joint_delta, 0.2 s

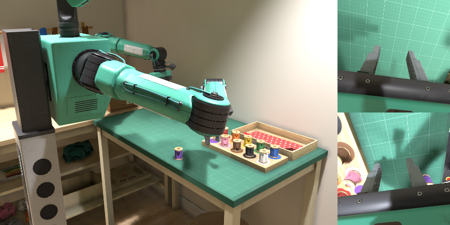R joints 64 67 -74 120 -102 88 -45, 475 -334 895, -1 0 -100, -99 -12 1, 47. L joints 94 45 -98 112 -88 75 -16, 536 156 960, 2 -15 -99, -99 -12 0, 50. Torso joints 634. Base. Camera -277 -1254 1395, 49 81 -31, 85 -52 -2

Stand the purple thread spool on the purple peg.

R502489482551490501563500 B500500500
